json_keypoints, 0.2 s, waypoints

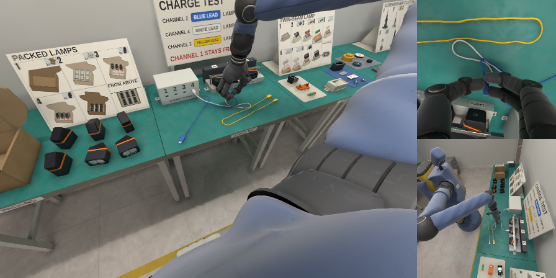R 606 -503 53, 15 -5 -99, 6 100 -4, 1, tips 0 -14 160, 15 5 160, -15 13 161. Base. Camera 118 -50 517, 53 -35 -77, -56 -83 0
{"arm": {"points": [588.6, -497.5, 171.8, 605.9, -513.4, 53.7, 607.1, -492.4, 52.9], "thumb": [0.0, -14.4, 159.6], "index": [15.2, 5.1, 159.5], "middle": [-15.2, 13.0, 160.5]}, "base": [0.0, 0.0, 0.000]}

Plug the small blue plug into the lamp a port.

{"arm": {"points": [598.0, -502.1, 167.9, 613.8, -520.4, 49.9, 616.9, -500.6, 49.0], "thumb": [0.0, -8.6, 156.3], "index": [15.2, 2.1, 157.9], "middle": [-15.2, 7.1, 157.6]}, "base": [0.0, -0.1, 0.000]}
